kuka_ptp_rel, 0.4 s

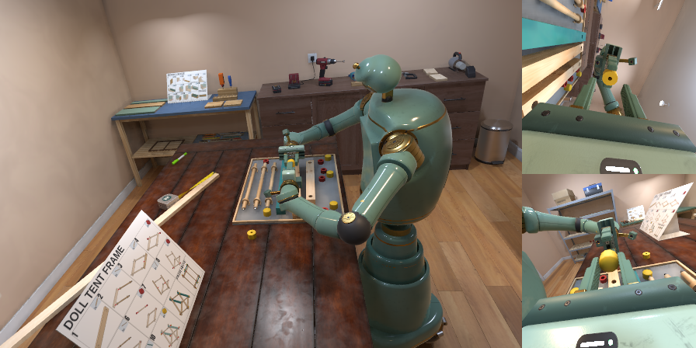R joints 52 42 -57 110 -55 42 -85, 433 -4 172, 0 100 0, 100 0 0, 32. L joints 66 55 -77 109 -23 43 -20, 434 57 169, 0 -100 1, 1 1 100, 46. Torso joints 336. Base. Camera 345 1261 825, 15 -87 -48, -99 -10 -12

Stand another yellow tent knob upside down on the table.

R: PTP_REL {A1 0.04, A2 -0.02, A3 -0.04, A4 0.02, A5 -0.04, A6 -0.05, A7 0.07}
R: GRIP(0.0)
L: PTP_REL {A1 1.20, A2 -5.36, A3 -1.31, A4 0.05, A5 -0.42, A6 -6.25, A7 3.61}
